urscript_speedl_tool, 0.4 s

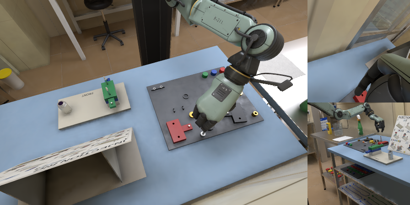R 160 483 217, 1 100 0, -76 1 -65, 8, tips 20 37 149, 21 76 150, 8 52 89, -13 48 80. Base. Camera 600, -4 85 53, 100 4 0

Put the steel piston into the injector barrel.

speedl(in_tool([-0.001, -0.001, 0.102, -0.03, -0.01, -0.01]), a=5)
rq_move(238)
set_thumb([0.000, 0.000, 0.000])
set_index([0.000, 0.000, 0.000])
set_middle([0.000, 0.000, 0.000])
set_ring([0.000, 0.000, 0.000])
set_base([0.000, 0.000, 0.000])
